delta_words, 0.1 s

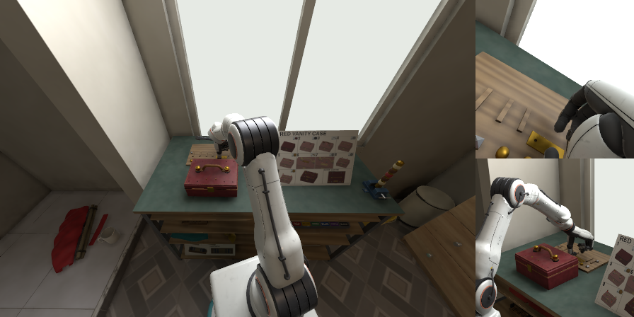R -107 670 772, -4 100 1, 11 -1 99, 15, tips 24 41 155, 24 92 156, 9 62 105, -14 57 94, -31 56 85. Base. Camera 709, 0 68 74, 100 0 0

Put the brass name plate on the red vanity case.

R down 15 tipaway 0 close 1t500500500i500500500m500500500r500500500l500500500
